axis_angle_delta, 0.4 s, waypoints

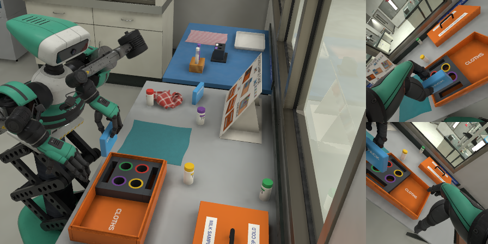R 438 -354 234, 1 1 -100, 91 41 1, 96, tips 15 -12 123, 21 106 124, 4 106 125, -13 107 122, -28 104 102. L 409 -108 221, 1 1 -100, -96 -29 -1, 16, tips 15 -29 124, 23 -60 126, 6 -60 125, -10 -43 56, -22 -42 51. Base. Camera 1121 -993 1014, -36 75 -55, 89 45 4

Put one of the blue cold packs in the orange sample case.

right position: 0.0 0.1 0.0
left position: 0.4 -2.0 -7.0; rotation: -0.48 0.02 0.88 1.3; gripper: 0.1; thumb: 0.2 -2.7 -1.0; index: -0.2 1.6 -0.7; middle: -0.1 1.3 -0.6; ring: 0.0 0.0 0.0; little: 0.0 0.0 0.0
base: 0.0 0.0 0.0
